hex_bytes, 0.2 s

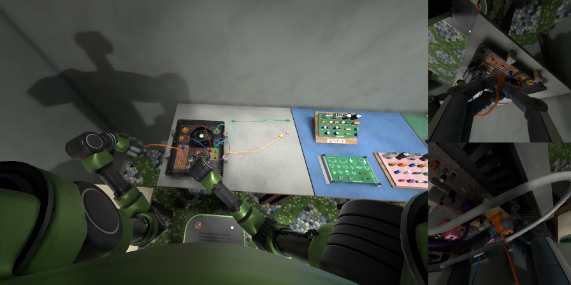R -128 753 319, -52 83 20, -56 -16 -81, 0, tips 0 -10 147, 12 10 144, -12 -3 137. L -315 604 333, 54 83 15, -45 14 88, 0, tips 0 9 147, 12 -11 143, -12 1 138. Base. Camera 802, 0 85 52, 100 0 0

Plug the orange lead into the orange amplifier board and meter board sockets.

7E680B7EA800800800FFF800800800800800800800800800800800800800800800FFF800800800800800800800800800800800800
